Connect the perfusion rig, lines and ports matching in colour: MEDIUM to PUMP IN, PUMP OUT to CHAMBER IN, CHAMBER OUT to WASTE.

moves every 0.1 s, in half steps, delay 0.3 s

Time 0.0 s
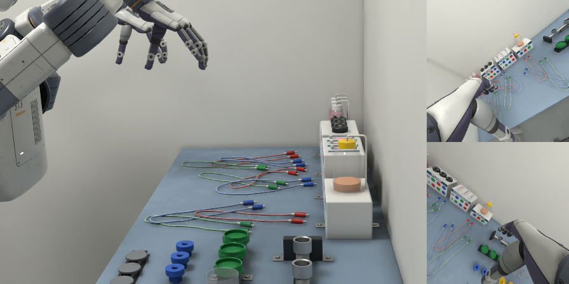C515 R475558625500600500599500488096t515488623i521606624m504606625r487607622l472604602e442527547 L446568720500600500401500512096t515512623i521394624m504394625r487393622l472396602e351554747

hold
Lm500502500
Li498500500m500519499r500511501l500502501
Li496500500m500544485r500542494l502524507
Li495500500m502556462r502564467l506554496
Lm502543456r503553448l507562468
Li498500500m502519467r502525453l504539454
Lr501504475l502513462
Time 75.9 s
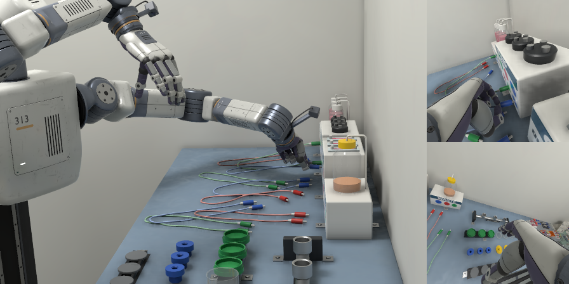C515 R466572610500600500578500437096t515488623i521606624m504606625r487607622l472604602e396541561 L556650721540592504497506400000t516463606i519447608m506455565r490458558l479459552e479608753

hold
hold
L516506498
L512506499
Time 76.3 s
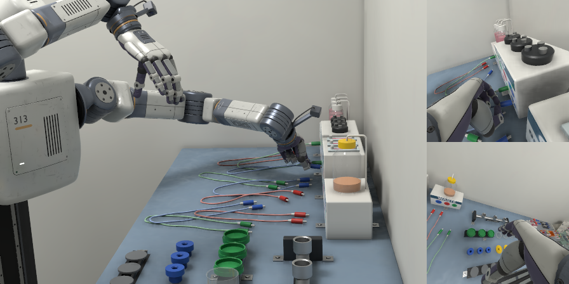C515 R465572610500600500578500438096t515488623i521606624m504606625r487607622l472604602e397541561 L557650721539592504497506400000t516462606i519447607m506456563r490457556l478458551e479609752

L508506499
L506506501500500500500
hold
L506504499
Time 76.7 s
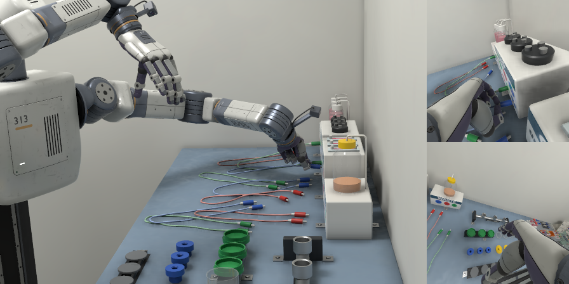C515 R466572610500600500578500437096t515488623i521606624m504606625r487607622l472604602e396541561 L557650721540592504497506400000t516462606i519447607m506456563r490457556l478458551e479609752

hold
hold
hold
L508502497
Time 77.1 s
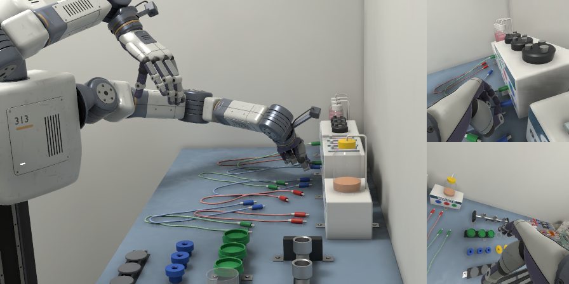C515 R466572610500600500578500437096t515488623i521606624m504606625r487607622l472604602e396541561 L556650721540592504497506400000t516462606i519447607m506456563r490457556l478458551e479608752

L513502496
L517502494
L519502494
L521504496
hold
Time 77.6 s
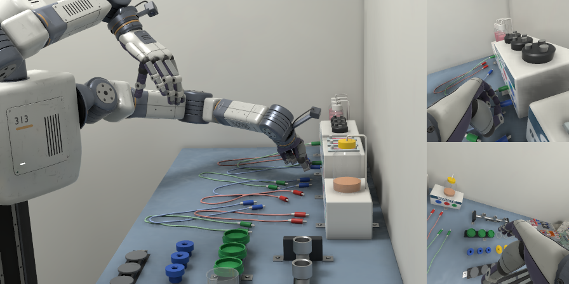C515 R466572610500600500578500437096t515488623i521606624m504606625r487607622l472604602e397541561 L556650721540592505497506400000t516462606i519447607m506456563r490457556l478458551e479609752

L519506496
hold
hold
L521506495
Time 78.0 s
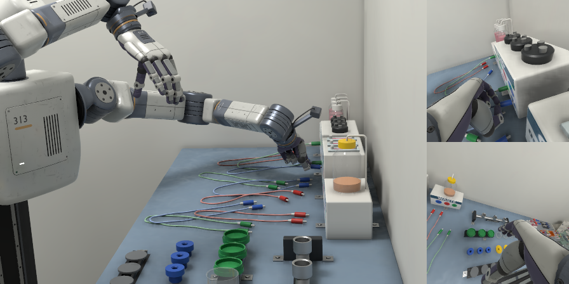C515 R466572610500600500578500437096t515488623i521606624m504606625r487607622l472604602e397541561 L557650721540592505497506400000t516462606i519446607m506456563r490457556l478458551e479610751

hold
L523508495
L525508495
hold
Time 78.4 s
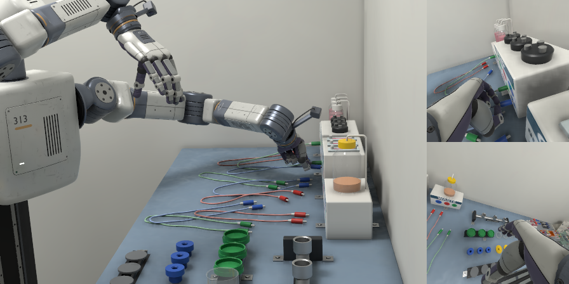C515 R465572610500600500578500437096t515488623i521606624m504606625r487607622l472604602e396541561 L557650721540592505497506400000t516462606i519446607m506456563r490457556l478458551e480610751

L519502494
hold
hold
L512502497
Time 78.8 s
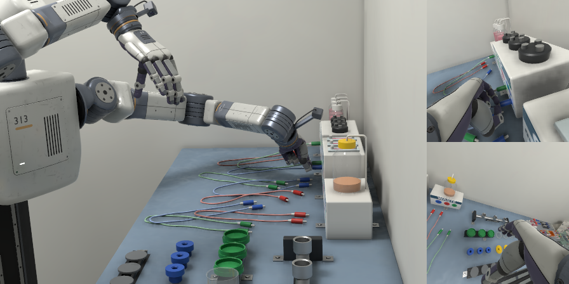C515 R466572610500600500578500437096t515488623i521606624m504606625r487607622l472604602e396541561 L558651721540592505497506400000t516462606i519446607m506456563r490457556l478458551e480610751

L506502499
L502500500
L498500502
hold
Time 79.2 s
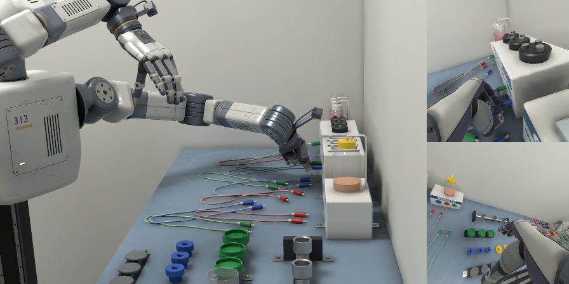C515 R466572610500600500578500437096t515488623i521606624m504606625r487607622l472604602e396541561 L558651721540591505497506400000t516462606i519446607m506456563r490457556l478458551e480610751

hold
Lt501497498i501504498
Lm500500501r500501501l500501501
Lm500500502r500501502l500501502
Lm500500503
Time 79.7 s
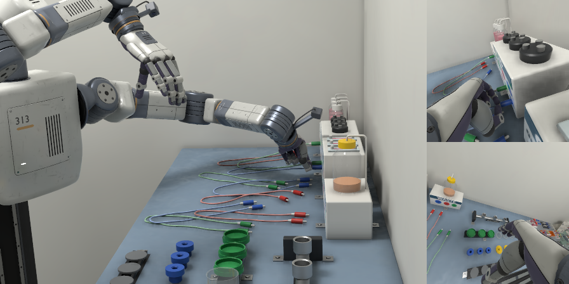C515 R467572610500600500578500437096t515488623i521606624m504606625r487607622l472604602e396541561 L557651721540592504497506400000t517463606i519447608m506456563r490457556l478458551e479609752

L500500500
hold
L502500500t501498499i500502499m500500502r500501501l501501501
Lt500501499i499498499m500501504r500500502l501502503
Lt501504500i499493500m500500506r500502506l500500503
Lt501505500i499491500m500499504l500500504
